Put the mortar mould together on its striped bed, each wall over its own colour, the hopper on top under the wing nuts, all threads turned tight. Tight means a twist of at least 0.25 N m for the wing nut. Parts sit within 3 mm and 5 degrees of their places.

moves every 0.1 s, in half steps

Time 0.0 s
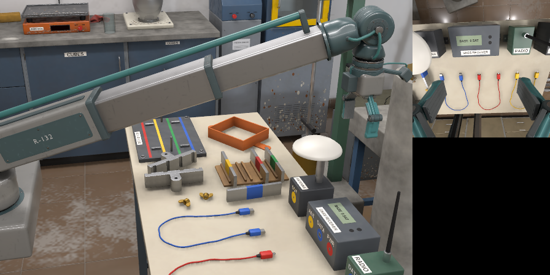C525 R582612508500600500520500402096e559563509

hold
B500496500
B500484500
B500469500
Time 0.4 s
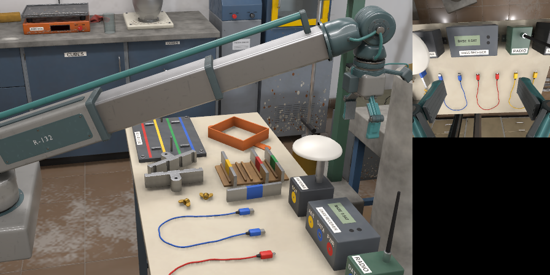C525 R583611506500600500520500402096e559563507

B500454500
B500444500
B500439500
B500439500
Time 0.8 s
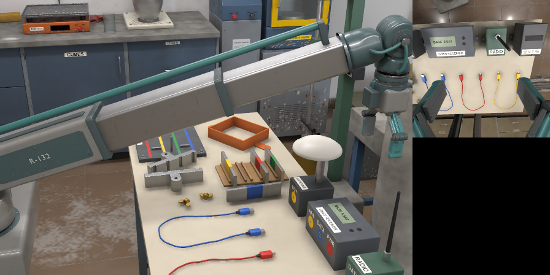C525 R588612482500600500520500402096e563563486

B500445500
B500454500
B500468500
B500484501
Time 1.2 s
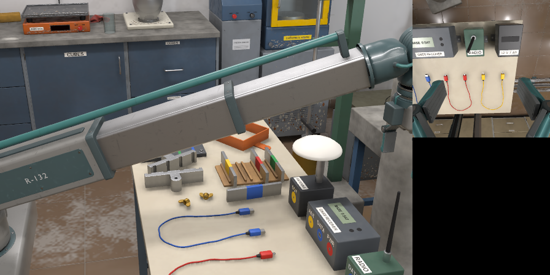C525 R591612464500600500520500402096e568563467

hold
hold
hold
hold
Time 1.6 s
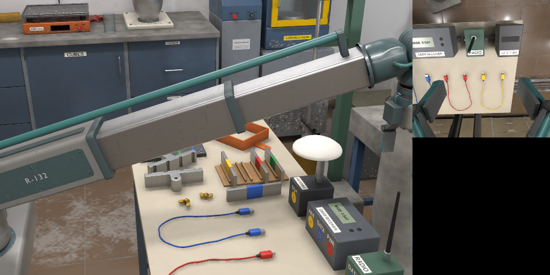C525 R591612466500600500520500402096e568563466

hold
hold
R479510522500500500484
R454524546
R424538579
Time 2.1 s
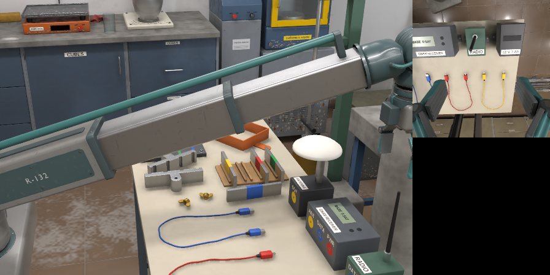C525 R589613468500600500520500402089e565564468

R404548600
R392554611
R387558614
R385558616
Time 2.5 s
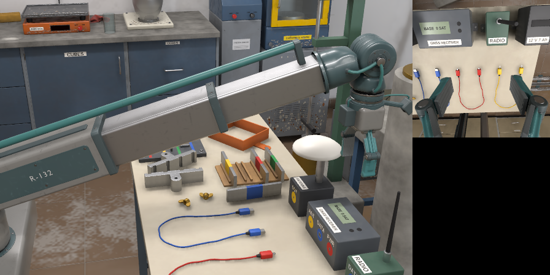C525 R573621485500600500520500402080e549572483

R386558617
R386558617
R385558618
R385558618
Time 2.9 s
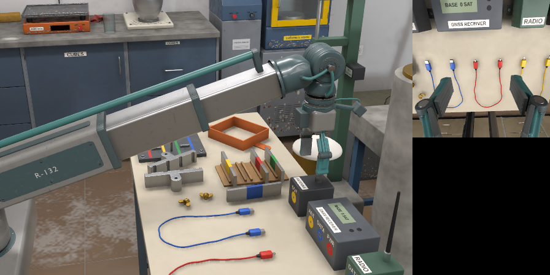C525 R555630504500600500520500402080e532581500

R385558618501498502500
R386556617
R386558617
R386558617
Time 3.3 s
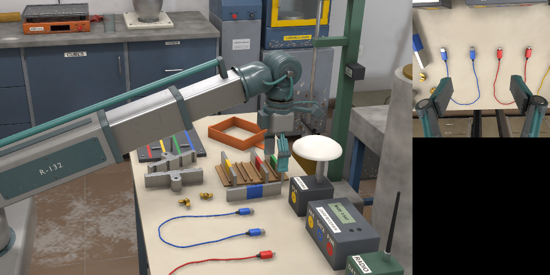C525 R537640523500600500521500402080e514589516

R385558618
R385558618
R386558617
R385558616
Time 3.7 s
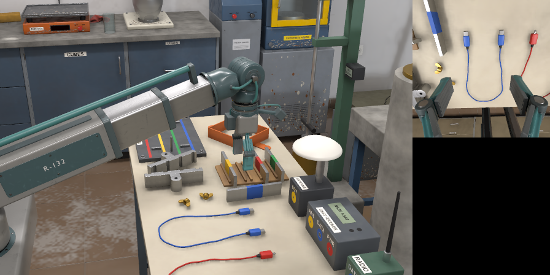C525 R519649542500600500521500402080e497598532

R385556616
R384556617
R385558618
R386558617
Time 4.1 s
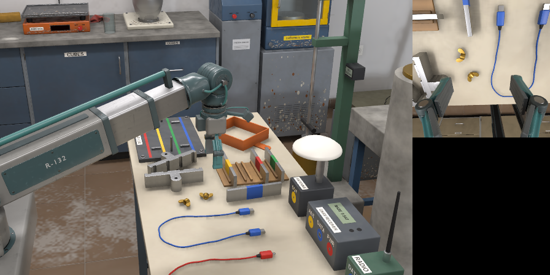C525 R501658561500600499521500402080e481606547

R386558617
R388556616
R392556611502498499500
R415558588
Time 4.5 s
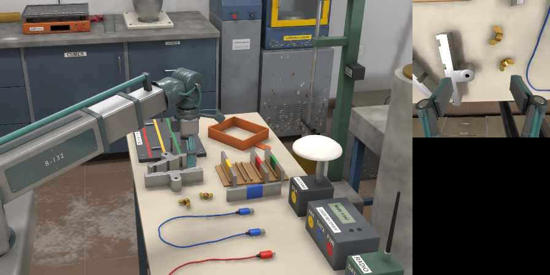C525 R483667580500600499521499402080e466614563

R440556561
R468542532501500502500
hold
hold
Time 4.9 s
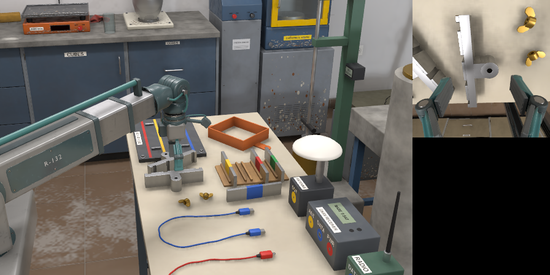C525 R476675588500600500522500402080e459620569

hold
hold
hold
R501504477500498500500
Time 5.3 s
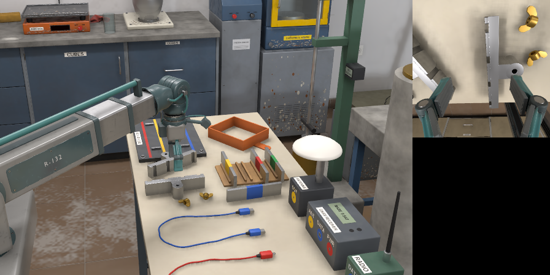C525 R476675588500600500522500402080e459620569

R502510457500496500500
R504522449500494500500
R503530459
R502526479
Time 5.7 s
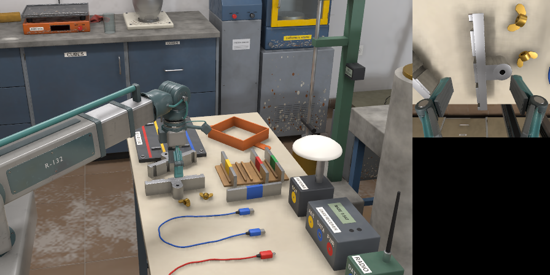C525 R476678581500600500524500403080e459622563

R502518492
hold
hold
hold
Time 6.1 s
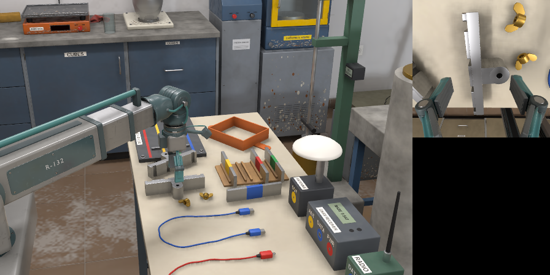C525 R476680580500600500524500403080e459624562

hold
R501498487
R503498476500498500500
R503498476
hold
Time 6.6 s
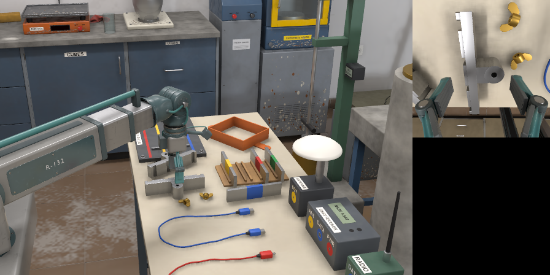C525 R476680578500600500525500403080e459624559

R501500494
hold
hold
R500522500
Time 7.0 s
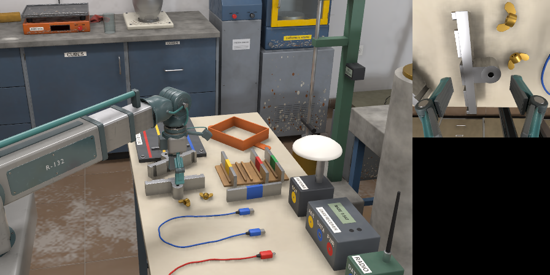C525 R477680577500600500525500403080e459624559

R500544500
R500562500
R500562500
R499544498
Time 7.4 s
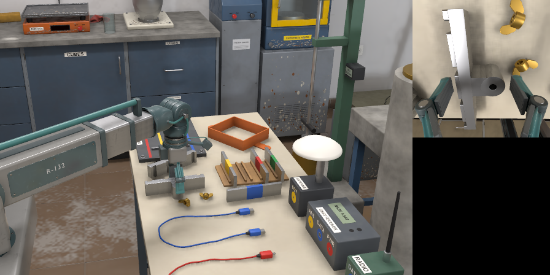C525 R477689577500600500525500403080e459630559

hold
hold
R500500500500500500460
R500500500500500500460
R501500502500500500460
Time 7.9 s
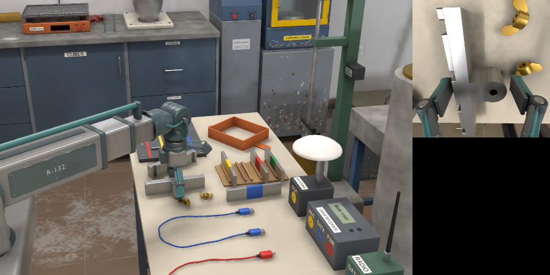C525 R476690577500600500525500403080e459633559

hold
R500500500500500500460
R500500500500500500460
R500500500500500500490
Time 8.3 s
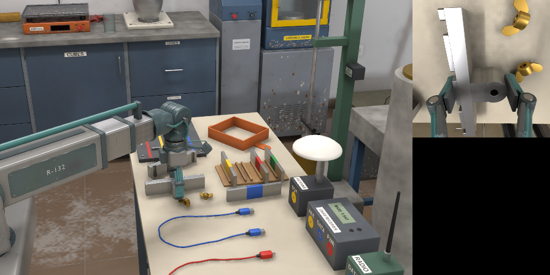C525 R476690577500600500525500403064e459633559

R500500500500500500490
R500500500500500500490
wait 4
R498468501
R498436508
R494404541
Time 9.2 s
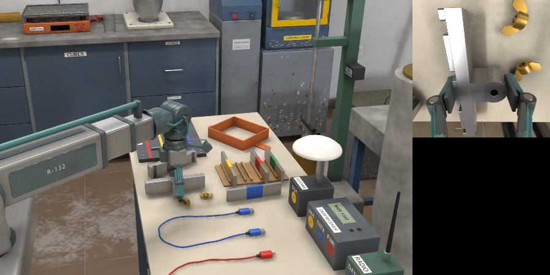C525 R476688577500600499525500403064e459631559

R488382578502502499500
R484402621
R480430647500504500500
R478456661501504502500
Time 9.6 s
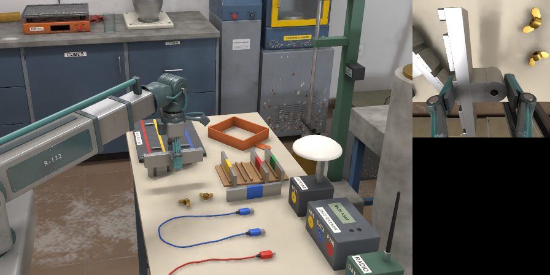C525 R475673593500600499524499403064e458618574

R478468668
R478470668503504501500
R478470668
R477468667503504501500
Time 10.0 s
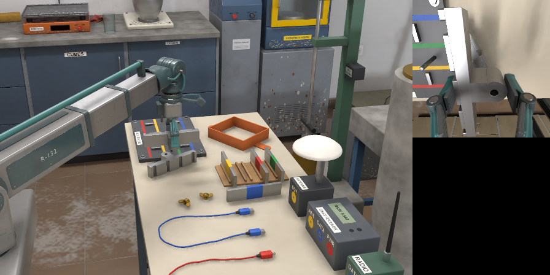C525 R472669620500600499522499402064e458615599

R478472658
R481488627503502501500
R486504590503502501500
R491510547
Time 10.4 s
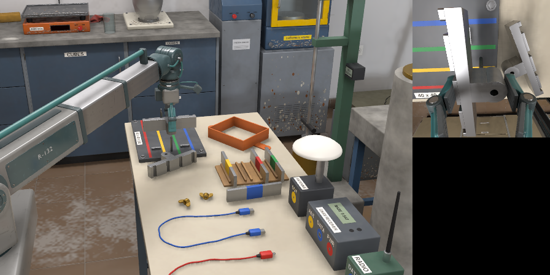C525 R469668642500600499521499402064e457613621

hold
hold
hold
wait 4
R499488498503500501500
